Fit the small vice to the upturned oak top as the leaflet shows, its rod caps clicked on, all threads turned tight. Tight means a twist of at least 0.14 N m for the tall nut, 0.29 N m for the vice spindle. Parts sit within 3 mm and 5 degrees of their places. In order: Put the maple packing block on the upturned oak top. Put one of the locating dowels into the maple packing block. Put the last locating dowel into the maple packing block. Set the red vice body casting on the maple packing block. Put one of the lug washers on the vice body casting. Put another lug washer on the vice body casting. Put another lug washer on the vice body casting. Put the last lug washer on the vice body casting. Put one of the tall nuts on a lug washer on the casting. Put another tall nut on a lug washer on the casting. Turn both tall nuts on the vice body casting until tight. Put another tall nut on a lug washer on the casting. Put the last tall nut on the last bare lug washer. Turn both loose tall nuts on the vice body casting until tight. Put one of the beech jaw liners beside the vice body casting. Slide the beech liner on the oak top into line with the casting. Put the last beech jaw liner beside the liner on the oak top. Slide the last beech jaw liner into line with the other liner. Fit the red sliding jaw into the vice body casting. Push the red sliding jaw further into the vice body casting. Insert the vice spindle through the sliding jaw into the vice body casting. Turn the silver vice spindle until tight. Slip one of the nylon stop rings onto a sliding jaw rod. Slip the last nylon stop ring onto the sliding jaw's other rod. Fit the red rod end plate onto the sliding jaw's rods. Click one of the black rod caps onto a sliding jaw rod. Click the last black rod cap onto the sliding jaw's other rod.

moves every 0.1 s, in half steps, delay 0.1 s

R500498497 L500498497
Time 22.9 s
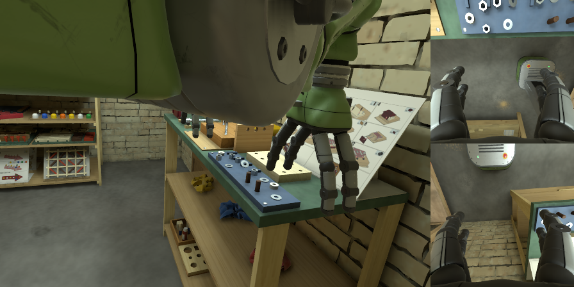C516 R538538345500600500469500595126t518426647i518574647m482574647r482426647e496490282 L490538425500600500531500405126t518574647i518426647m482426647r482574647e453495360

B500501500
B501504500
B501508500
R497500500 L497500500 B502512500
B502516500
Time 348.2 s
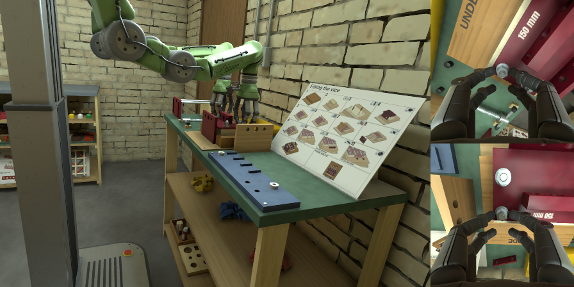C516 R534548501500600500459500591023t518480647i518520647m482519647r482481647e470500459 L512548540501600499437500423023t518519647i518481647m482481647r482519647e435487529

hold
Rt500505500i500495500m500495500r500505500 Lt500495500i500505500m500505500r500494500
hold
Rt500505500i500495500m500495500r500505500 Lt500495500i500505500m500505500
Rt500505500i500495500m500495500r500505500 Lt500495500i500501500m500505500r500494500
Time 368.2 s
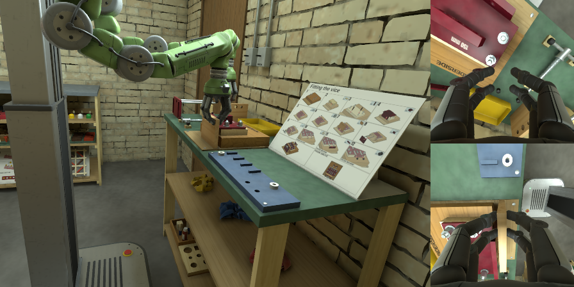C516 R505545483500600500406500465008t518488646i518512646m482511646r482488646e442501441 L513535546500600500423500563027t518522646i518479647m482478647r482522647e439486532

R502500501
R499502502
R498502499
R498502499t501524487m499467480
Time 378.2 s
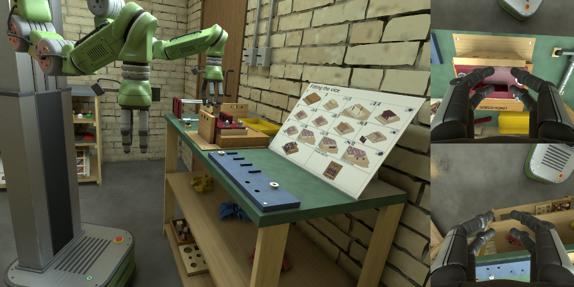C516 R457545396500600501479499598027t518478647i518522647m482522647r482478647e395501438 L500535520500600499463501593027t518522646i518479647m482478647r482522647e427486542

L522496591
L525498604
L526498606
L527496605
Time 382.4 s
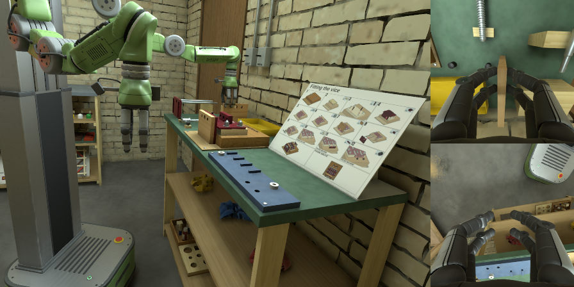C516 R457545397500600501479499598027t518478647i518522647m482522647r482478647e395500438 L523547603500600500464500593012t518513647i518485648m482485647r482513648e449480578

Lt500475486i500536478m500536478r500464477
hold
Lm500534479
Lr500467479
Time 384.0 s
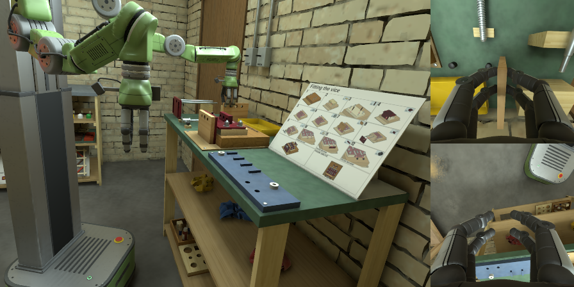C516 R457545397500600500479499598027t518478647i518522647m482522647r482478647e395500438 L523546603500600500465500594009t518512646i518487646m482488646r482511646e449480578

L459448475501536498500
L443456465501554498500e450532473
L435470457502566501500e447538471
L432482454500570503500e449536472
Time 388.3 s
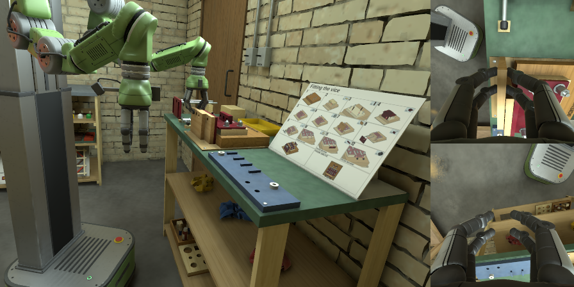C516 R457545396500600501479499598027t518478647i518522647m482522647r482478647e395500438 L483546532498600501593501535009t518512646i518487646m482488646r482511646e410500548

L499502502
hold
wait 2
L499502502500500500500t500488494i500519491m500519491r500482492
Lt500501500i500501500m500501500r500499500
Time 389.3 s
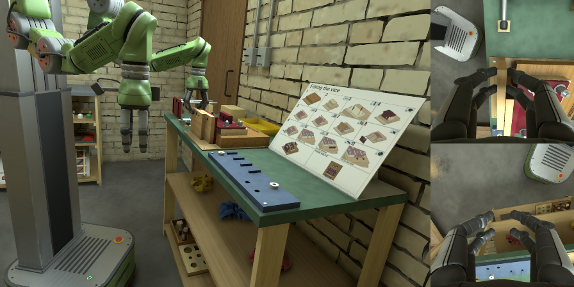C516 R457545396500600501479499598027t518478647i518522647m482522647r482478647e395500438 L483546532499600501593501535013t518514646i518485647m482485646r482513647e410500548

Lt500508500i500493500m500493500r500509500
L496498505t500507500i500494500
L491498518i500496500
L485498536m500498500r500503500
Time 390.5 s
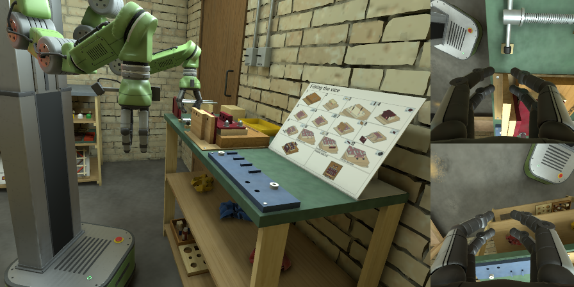C516 R457545396500600501479499598027t518478647i518522647m482522647r482478647e395500438 L474549545505599486594500535027t518522646i518479647m482479646r482522647e396506554

L487506498488500496500
hold
hold
hold
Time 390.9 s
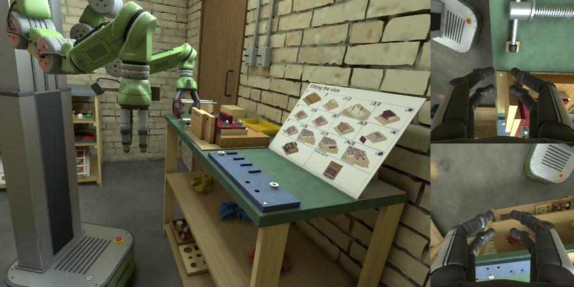C516 R457545396500600501479499598027t518478647i518522647m482522647r482478647e395500438 L473550544507598480594500535027t518522646i518479647m482479646r482522647e393507555

hold
hold
L499498492
L503498482
L508498473
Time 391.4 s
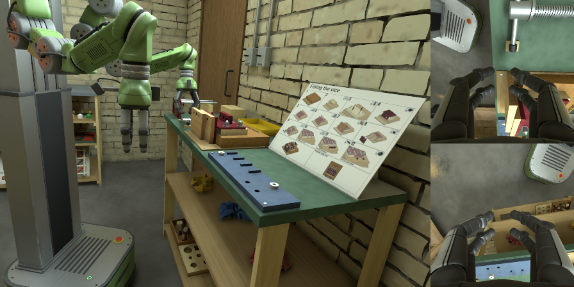C516 R457545397500600501479499598027t518478647i518522647m482522647r482478647e395500438 L473550543507598481594500535027t518522646i518479647m482479646r482522647e394507555

L511498468
L512498464
L513500462
L512500464
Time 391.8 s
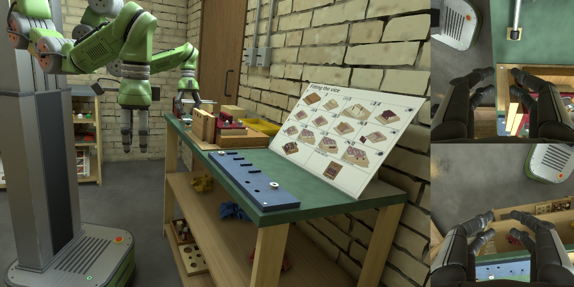C516 R457545397500600501479499598027t518478647i518522647m482522647r482478647e395500438 L475550537507598481594500535027t518522646i518479647m482479646r482522647e396507554

L512498467
L509498474
L506498482
L502498491
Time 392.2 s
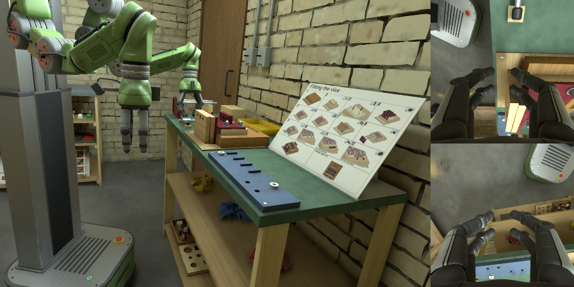C516 R457545396500600501479499598027t518478647i518522647m482522647r482478647e395500438 L478550530507598481594500535027t518522646i518479647m482479646r482522647e399506552

L500498497
hold
hold
hold
L493490512t500506500i500494500m500494500r500506500
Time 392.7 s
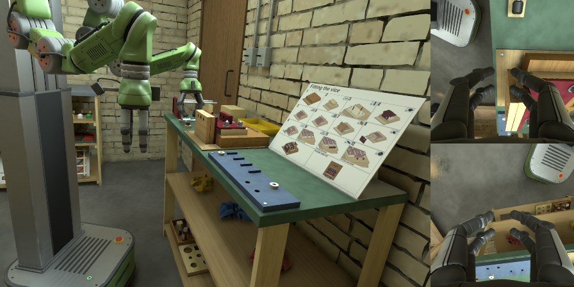C516 R457545397500600501479499598027t518478647i518522647m482522647r482478647e395500438 L478550529507598481594500535027t518522646i518479647m482479646r482522647e399506552

L489480524t500512500i500488500m500488500r500514500
L489474539499494502500t500516500i500483500m500483500r500518500
L489476554501486506500t500518500i500481500m500481500r500518500
L493480572503474510500t500518500i500481500m500481500r500518500
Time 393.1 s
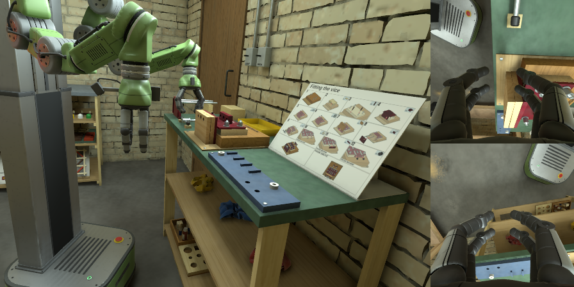C516 R457545396500600501479499598027t518478647i518522647m482522647r482478647e395500438 L477546535507598480593501538053t518535646i518466647m482466647r482535647e398505553

L497484588503464512500t500518501i500481500m500481500r500518500
L500486594504456515500t500515501i500484500m500484500r500515500
L497488595504452515500t500509500
L494486595505450514500
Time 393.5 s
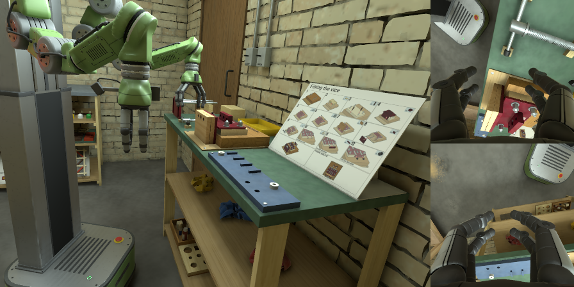C516 R457545396500600501479499598027t518478647i518522647m482522647r482478647e395500438 L476543553503599483578508562095t518556647i518445647m482445647r482555647e400500556

L491486596508448513500
L490484594507448510500
L486486592507448510500
L482488594506448509500e513494522
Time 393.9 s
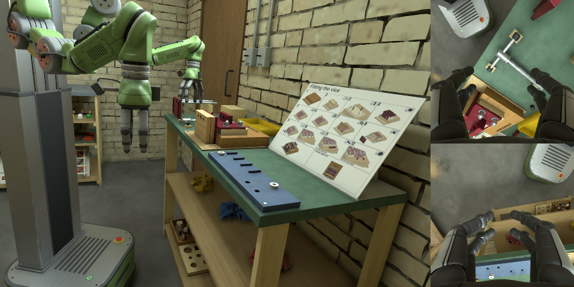C516 R457545397500600501479499598027t518478647i518522647m482522647r482478647e395500438 L475540575499599488545511589100t518558647i518442647m482442647r482557647e403494561

L478490593507450508500
L474492592508452506500
L470490590509452504500
L467490588509452502500
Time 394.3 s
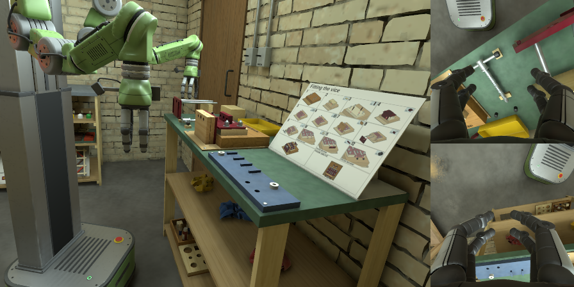C516 R457545397500600501479499598027t518478647i518522647m482522647r482478647e395500438 L470538595498600492509509599100t518558647i518442647m482442647r482557647e404493566

L467490585510452500500
L468494576510456500500
L473498567508462499500
L477506555507470500500
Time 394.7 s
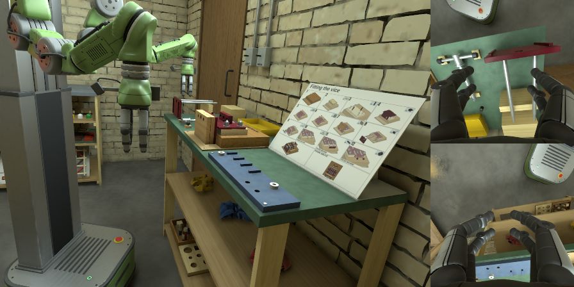C516 R457545397500600501479499598027t518478647i518522647m482522647r482478647e395500438 L464537610500600496480504598100t518558647i518442647m482442647r482557647e403492569

L482512541506476499500
L489518524504486501500
L494518511503492500500
L496512502
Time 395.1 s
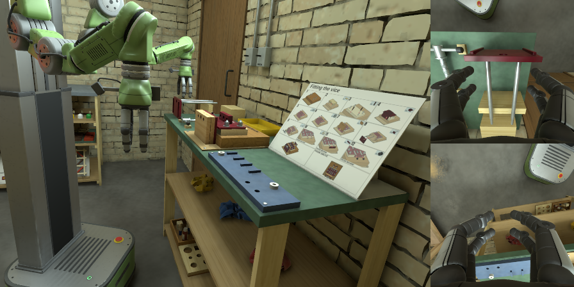C516 R457545397500600501479499598027t518478647i518522647m482522647r482478647e395500438 L461540618500600499466501594100t518558647i518442647m482442647r482557647e403494571

hold
hold
hold
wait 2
L498516499
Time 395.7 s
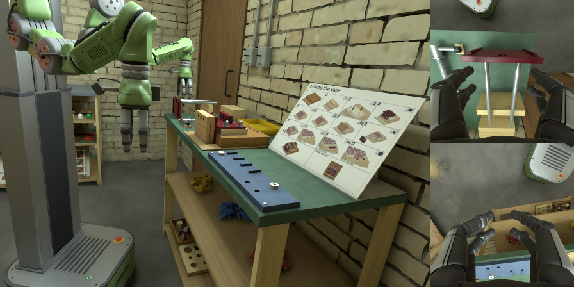C516 R457545397500600501479499598027t518478647i518522647m482522647r482478647e395500438 L461541618501600500465500594100t518558647i518442647m482442647r482557647e402495571

L498534499
L498548499502500501500
L498552499
L498546499
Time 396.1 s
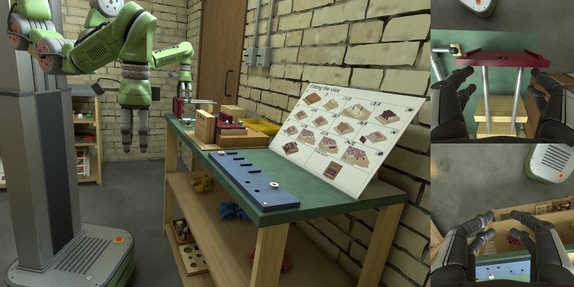C516 R457545397500600501479499598027t518478647i518522647m482522647r482478647e395500438 L461547618500600500465500594100t518558647i518442647m482442647r482557647e402498571

L499530502
L499512502
hold
hold
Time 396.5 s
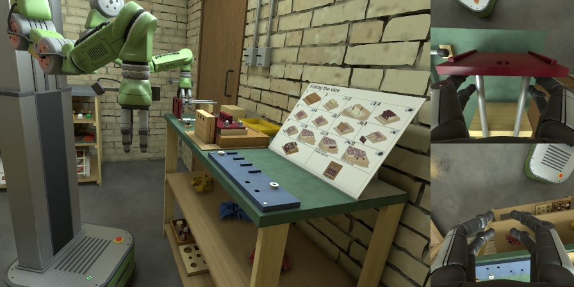C516 R457545397500600501479499598027t518478647i518522647m482522647r482478647e395500438 L461554618500600501465499594100t518558647i518442647m482442647r482557647e401501570

hold
L498500499
Lt500492500i500504500m500504500r500496500
hold
Lm500504500
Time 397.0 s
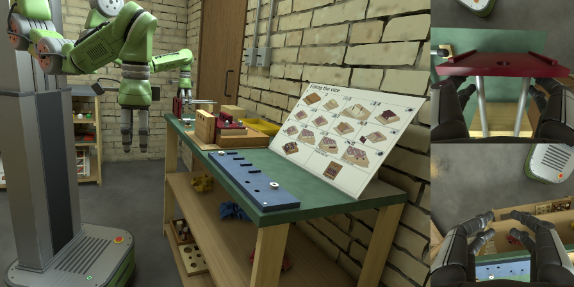C516 R457545397500600501479499598027t518478647i518522647m482522647r482478647e395500438 L461554618500600501465499594095t518554647i518444647m482443647r482556647e401501570

Lt500499500i500504500m500504500r500496500
Li500504500m500504500r500496500
Lm500504500r500496500
Lt500499500i500504500m500505500r500496500
Lt500497500i500504500m500505500r500496500
Li500504500m500505500r500496500
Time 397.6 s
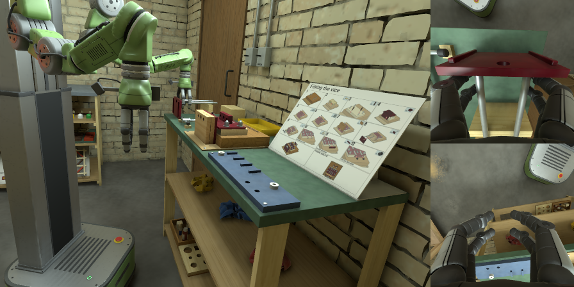C516 R457545397500600501479499598027t518478647i518522647m482522647r482478647e395500438 L461554618500600501465499594086t518551647i518449647m482450647r482550647e401501570

Lt500497500i500504500m500505500r500496500
Lt500497500i500504500m500505500r500496500
Li500504500m500505500r500495500
Lt500497500i500504500m500505500r500495500
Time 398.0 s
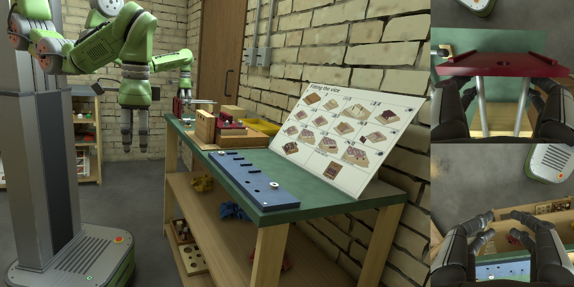C516 R457545397500600501479499598027t518478647i518522647m482522647r482478647e395500438 L461554618500600501465499594076t518547647i518454647m482456647r482545647e401501570

Lt500497500i500505500m500505500r500495500
Lt500496500i500505500m500505500r500495500
Lt500495500i500505500m500505500r500495500
Lt500501500i500505500m500505500r500495500
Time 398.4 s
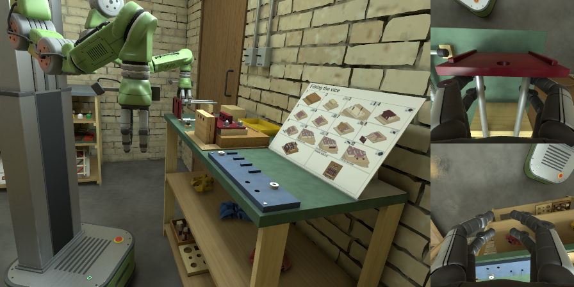C516 R457545397500600501479499598027t518478647i518522647m482522647r482478647e395500438 L461554618500600501465499594069t518544647i518459647m482461647r482540647e401501570

Lt500501500i500505500m500505500r500495500
Li500505500m500505500r500495500
Li500505500m500505500r500495500
Li500505500m500505500r500495500
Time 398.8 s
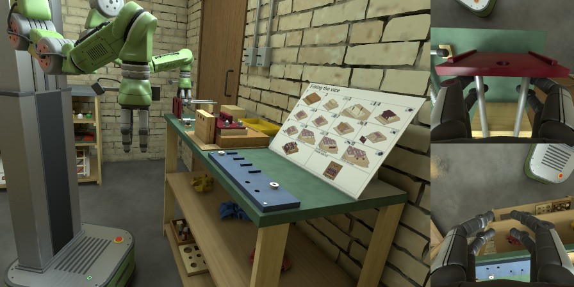C516 R457545397500600501479499598027t518478647i518522647m482522647r482478647e395500438 L461554618500600501465499594064t518544647i518465647m482467647r482534647e401501570

Li500506500m500500499r500499500
Li500506500m500499500
Lt500490499i500513497m500514497r500485497
Lt500479497i500526491m500529491r500470491
Lt500470494i500537485m500539484r500460484
